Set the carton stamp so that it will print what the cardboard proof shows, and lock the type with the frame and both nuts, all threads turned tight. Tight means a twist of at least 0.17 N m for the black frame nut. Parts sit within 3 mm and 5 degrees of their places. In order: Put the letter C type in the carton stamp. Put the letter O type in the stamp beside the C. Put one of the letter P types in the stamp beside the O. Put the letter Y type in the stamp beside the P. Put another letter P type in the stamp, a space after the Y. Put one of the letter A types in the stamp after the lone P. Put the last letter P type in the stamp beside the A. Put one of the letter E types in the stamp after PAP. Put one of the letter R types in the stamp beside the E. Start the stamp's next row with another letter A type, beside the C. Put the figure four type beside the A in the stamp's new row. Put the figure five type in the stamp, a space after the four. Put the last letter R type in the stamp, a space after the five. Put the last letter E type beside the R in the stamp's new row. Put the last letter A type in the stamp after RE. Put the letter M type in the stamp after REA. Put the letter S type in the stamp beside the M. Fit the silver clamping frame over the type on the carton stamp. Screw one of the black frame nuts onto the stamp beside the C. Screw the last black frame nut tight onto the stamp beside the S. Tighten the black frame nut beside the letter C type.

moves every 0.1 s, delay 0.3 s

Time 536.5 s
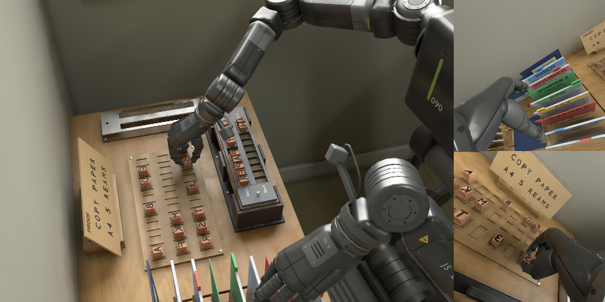C549 R479751460500600501403500476007t515530624i516561625m507544572r490540564l479539558e541683533 L531677337501600500592499538096t515512623i521394624m504394625r487393622l472396602e609677320

Rm500500497r500500497l500500498
Rm500500497r500500497l500500498
R500495500
R500487500m500500497r500501498l500501498
R501475500e499487504
R502464501
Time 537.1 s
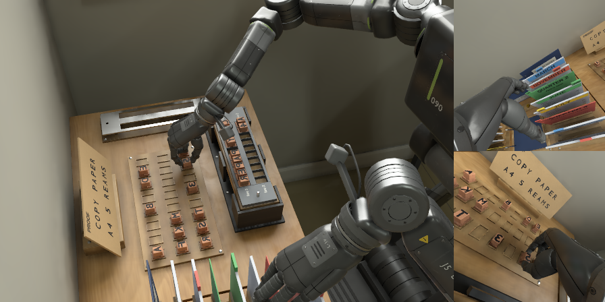C549 R479751460500600501403500476006t515532624i516561625m507544567r490540560l479539554e541683533 L531677337501600500592499538096t515512623i521394624m504394625r487393622l472396602e609677320

R505454501t502512496m500501498r499501499l500501499
R512449502
R524454504
R538464507r500501499l500501499
R549478507500501500500
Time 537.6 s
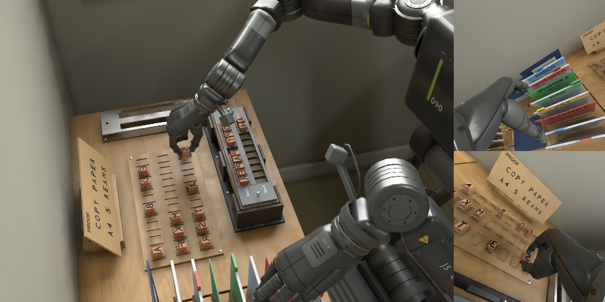C549 R479738460500600501403500476006t515532624i516561625m507544564r490541558l478541552e541677535 L531677337501600500592499538096t515512623i521394624m504394625r487393622l472396602e609677320

R555490508
R557497508
R554500508
R546507506500500499500
R531517503
